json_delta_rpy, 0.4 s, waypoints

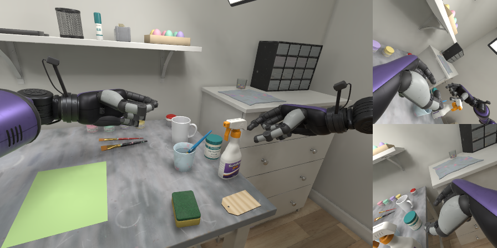R 741 -244 132, 35 75 -57, 90 -43 -1, 49, tips 26 30 218, 26 133 219, 11 76 130, -17 70 116, -38 68 105. L 834 144 230, -50 -86 -8, -86 49 14, 13, tips 29 -54 196, 30 -110 198, 11 -76 130, -17 -70 115, -37 -69 104. Camera 235 287 435, 84 -37 -39, -38 -92 6

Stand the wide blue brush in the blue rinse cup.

{"right": {"position": {"x": 0.3, "y": 0.0, "z": 0.3}, "thumb": {"thumb_x": 0.1, "thumb_y": 0.2, "thumb_z": 0.0}, "index": {"index_x": 0.0, "index_y": -0.3, "index_z": 0.0}, "middle": {"middle_x": 0.0, "middle_y": 0.1, "middle_z": 0.2}, "ring": {"ring_x": -0.1, "ring_y": -0.1, "ring_z": 0.0}, "little": {"little_x": 0.3, "little_y": 0.0, "little_z": 0.1}}, "left": {"position": {"x": 3.2, "y": 4.8, "z": 5.8}, "rotation": {"roll": -0.5, "pitch": 0.0, "yaw": 0.0}, "thumb": {"thumb_x": 0.0, "thumb_y": -0.1, "thumb_z": 0.0}, "index": {"index_x": 0.4, "index_y": 1.0, "index_z": -0.2}, "middle": {"middle_x": -0.1, "middle_y": -0.3, "middle_z": 0.5}, "ring": {"ring_x": -0.1, "ring_y": -0.8, "ring_z": -0.4}, "little": {"little_x": 0.5, "little_y": 0.0, "little_z": 0.0}}}
